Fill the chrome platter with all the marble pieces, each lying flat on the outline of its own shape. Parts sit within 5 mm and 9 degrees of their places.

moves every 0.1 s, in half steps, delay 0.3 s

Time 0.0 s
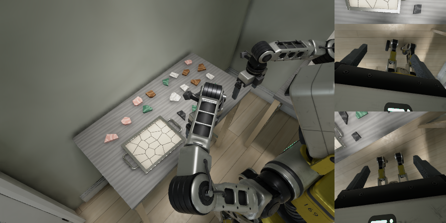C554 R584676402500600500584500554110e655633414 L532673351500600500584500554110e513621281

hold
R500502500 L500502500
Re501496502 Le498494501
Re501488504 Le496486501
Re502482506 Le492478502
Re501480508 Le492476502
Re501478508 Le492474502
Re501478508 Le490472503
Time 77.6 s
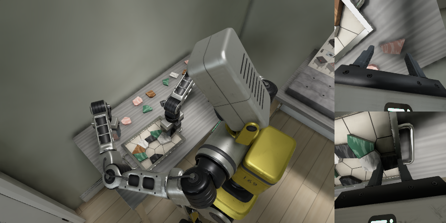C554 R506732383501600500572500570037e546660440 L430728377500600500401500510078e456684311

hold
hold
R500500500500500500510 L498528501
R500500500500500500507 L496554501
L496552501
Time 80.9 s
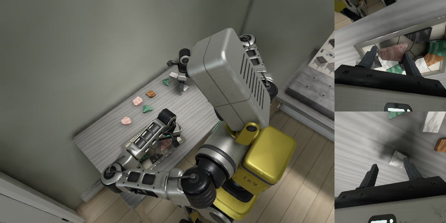C554 R523730462500600500517500599064e591655455 L500729365500600500403500477065e455683309

R520504601503474501500 L500500500
R516506581502476499500
R510510556500480500500
R506508530500486500500
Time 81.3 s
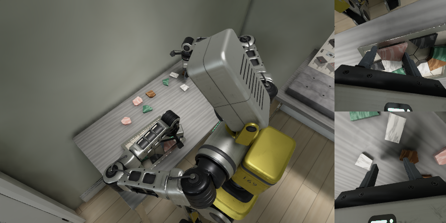C554 R528730486500600500498500600064e591656455 L503730365500600500403500475065e456685311

R501504510
hold
hold
L501506502
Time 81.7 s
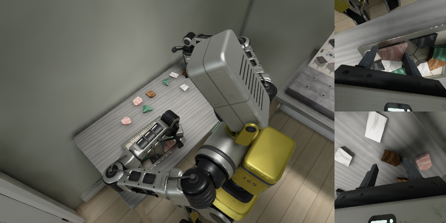C554 R531732496500600499486501599064e587658455 L503730365500600500403500475065e456686311

L499512504
L499518504
L497522503501500502500
L498520501
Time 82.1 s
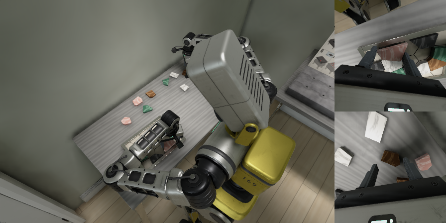C554 R530732496500600500486500599064e587658455 L503731365500600500403500475065e456686311

L500514500
hold
hold
L500500500
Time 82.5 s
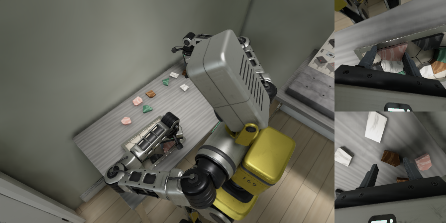C554 R530732496500600500486500599064e587658455 L502735366500600500403500475065e457687310

hold
R500502500 L500500500500500500510
R498516501 L500500500500500500507
R498532501500502500500
R498532501
R500522500
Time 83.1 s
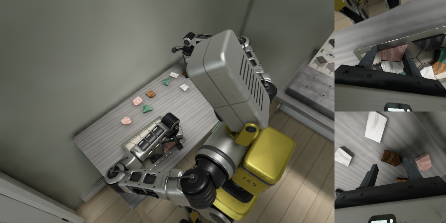C554 R531732496500600500486500599064e587658455 L503735366500600500403500475068e457688310

R500510500
R500504500502500499460
R500502500502500499460
R500500500500500500460
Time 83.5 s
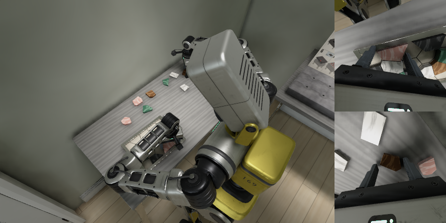C554 R530737496500600500487500599064e585661454 L502735366500600500403500475072e457688310

R500500500500500500490
R500496500500500500490 L500496500
R500476500500500500490 L500480500
R498456494500496500500 L495462497
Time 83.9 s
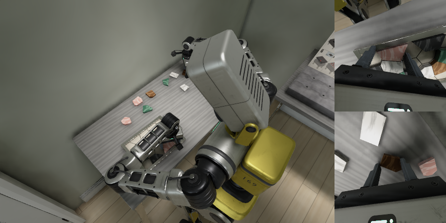C554 R530738496500600500487500599050e585661454 L502735366500600500403500475072e457688310

R489450468500474500500 L468466481
R477456436500452500500 L434482460
R467470406500438500500e520478502 L409490446
R459484387498432501500e507484502 L396490439
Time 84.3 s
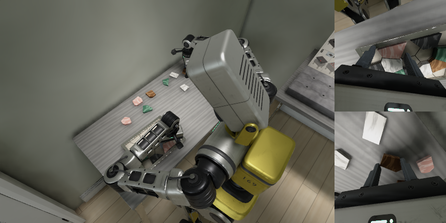C554 R530734496500600500486500599050e586659455 L502731366500600501403500475072e456686311

R458496379498432501500e491490499 L393490438
R456498378500432500500e483494499 L393490436
R458500377500432500500e472496499 L391490437
R458500377497432499500e459496497 L392490439
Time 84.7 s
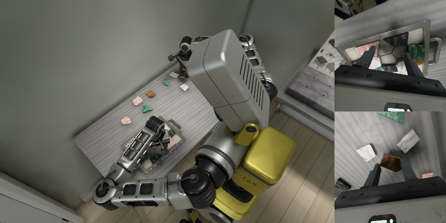C554 R524727478500600501447499585050e590655455 L485728355500600501403500475072e451680292

R456500378497432499500 L392490439
R456500378500432500500 L393490438
R458500377500432500500 L399490441
R458500379498432501500e422498479 L409490446
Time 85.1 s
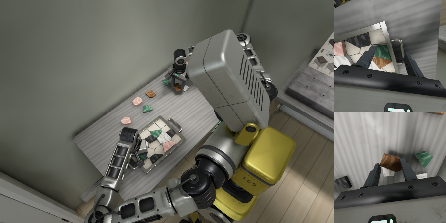C554 R514727452500600501413500549050e584654455 L462726342500600501403500475072e453672271

R456500380498432501500 L427492457
R456500378500432500500 L446494469
R458500377500432500500 L471498482
R458500379498434501500 L490500495
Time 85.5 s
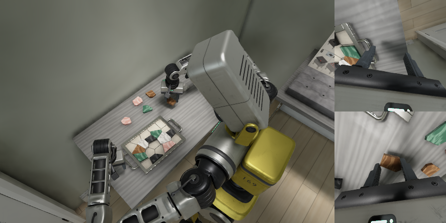C554 R505727426500600500400500500050e570654452 L440724330500600500403500475072e456667259

R458500379498434501500e411504441
R456500380500432500500e413500432
R458502385500434500500e421502427
R464504396498436501500
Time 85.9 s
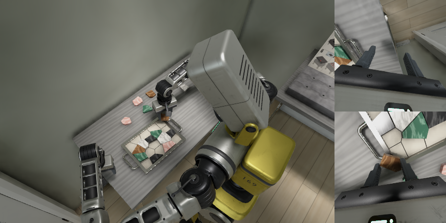C554 R495727400500600500412500452050e551656443 L433723326500600500403500475072e457666258

R471512419499442503500
R479518444499450503500
R491512471500470500500
R497504490500488500500
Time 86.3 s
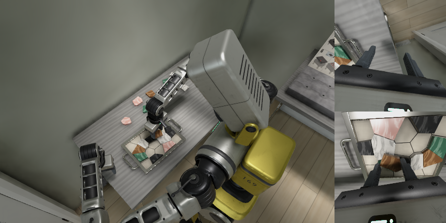C554 R486727376500600500446500416050e533656428 L433723326499600500403500475072e457666258

hold
hold
R501502502
R500508500
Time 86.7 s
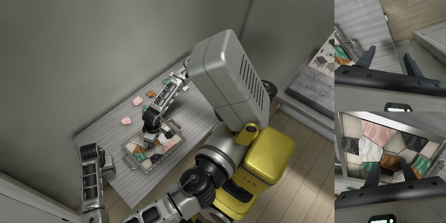C554 R484730368500600500468500405050e529659422 L433723326500600500403500475072e457666258

R501514502
R501518502
R499516504500502500500
R499512503
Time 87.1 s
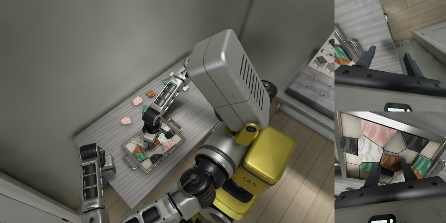C554 R484731368500600500468500405050e529659422 L433723326500600500403500475072e457666258

hold
hold
hold
R500500500500500500510
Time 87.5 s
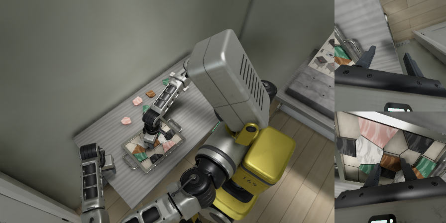C554 R484734369500600500467500406050e529661422 L433723326500600500403500475072e457666258

R500500500500500500507
hold
hold
R500488500
R500468500
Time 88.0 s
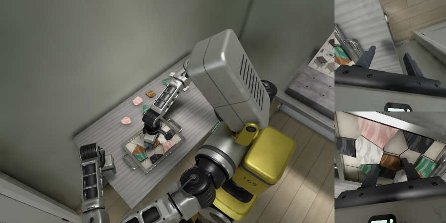C554 R484734369500600500467500406057e529661422 L433723326500600500403500475072e457666258

R497464522500518500504
R495482561500548500500e521482531
R489500596500574500500
R487506616500586500500
R487504626500588500500
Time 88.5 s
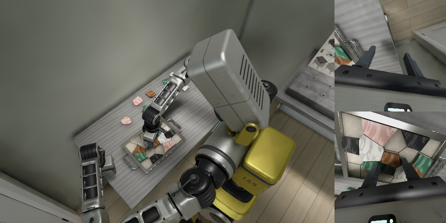C554 R483729370500600500463500407060e530659424 L433723326500600500403500475072e457666258

R487502628500588500500
R487502628500588500500e539498536
R487502626500588500500e532496527
R485500627500590500500e523502520
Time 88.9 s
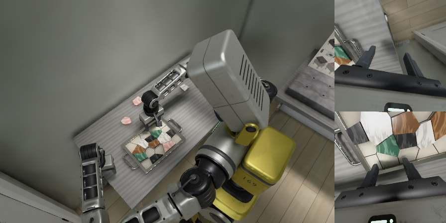C554 R481729393500600500417500444061e539658434 L433723326500600500403500475072e457666258

R485500629502590499500e514504512
R486502625502588499500e508506506
R487502616500584500500e502506499
R489506596500578500500
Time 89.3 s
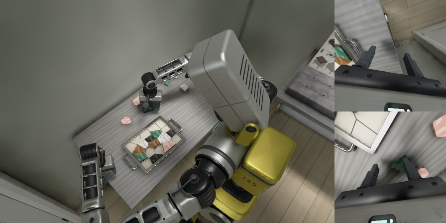C554 R478730420500600500400500506061e546658440 L433723326500600500403500475072e457666258

R493510574502572499500
R493512544502554499500
R496506520501526502500
hold
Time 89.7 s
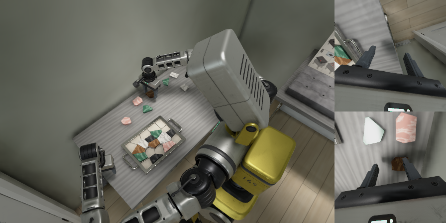C554 R476730445500600500423500563061e546660440 L433723326499600500403500475072e457666258

hold
hold
hold
R500516500
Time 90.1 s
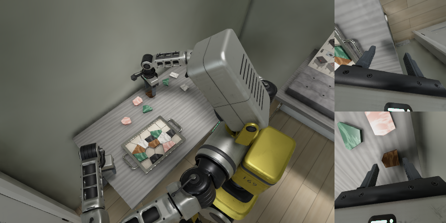C554 R476732451500600500441500581061e545662439 L433723326500600500403500475072e457666258

R500532500
R499534498
R500520500
R500510500
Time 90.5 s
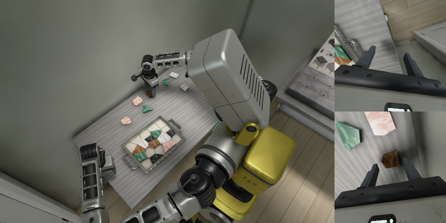C554 R476734451500600500440500580061e545662439 L433723326499600500403500475072e457666258

R500506500500502500460
R500502500500502500460
R500500500500500500460
R500498500500500500490
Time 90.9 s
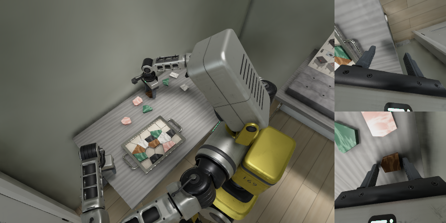C554 R475738451500600500440500580061e544665438 L433723326499600500403500475072e457666258

R500496500500500500490 L499500504499502498494
R500476500500500500490 L503502528499512498500
R501456497500502500500 L508506558500522500500
R511450475500518500500e517464520 L515510590500530500500
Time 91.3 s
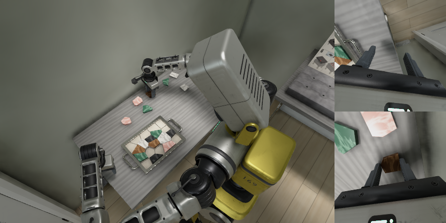C554 R475738451500600500441500581047e544665438 L433723326500600500403500475070e457666258

R525456448500536500500e528460527 L518514612500534500500
R540472422499548498500 L518514625500536500500
R547484405499552498500 L518512627501536502500
R551494397499552498500 L518514627501536502500
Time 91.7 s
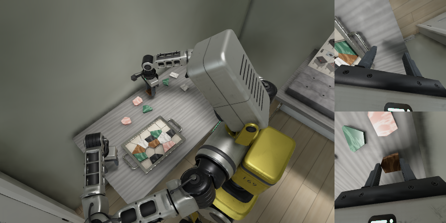C554 R477730447500600500448499586047e547661440 L435725340501600500400501493066e453669267

R551498397500552500500 L518514627501536502500
R551500397498554501500e511490507 L518514627502536499500
R550500395498554501500e503488501 L518512625502534499500
R550500395499552498500e492490496 L517510616503534501500
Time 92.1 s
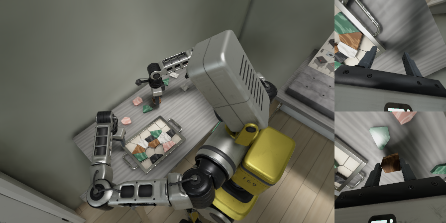C554 R486727427500600501483499598047e554656445 L439728367500600499402500519066e449674293

R550502395499552498500e482494489 L516508606501534502500
R548498396498554501500 L511506587501530502500
R549500398498554501500 L507512561502526499500
R546504403499552498500 L502508531503516501500
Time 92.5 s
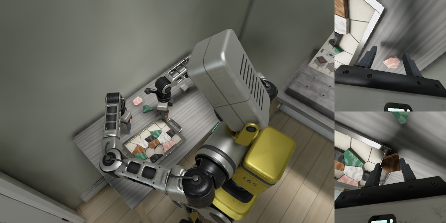C554 R497727405500600501521499598047e554654445 L443730392500600500410500543066e454674319

R542508410499550498500
R532512431500546500500
R522516453498540501500
R511512475498524501500
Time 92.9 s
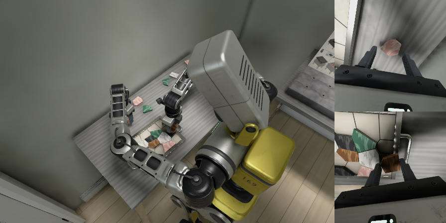C554 R507727384501600500556499583047e548654442 L445732403500600500418500557066e461673333

hold
R500500500500502500500 L500500500
hold
hold
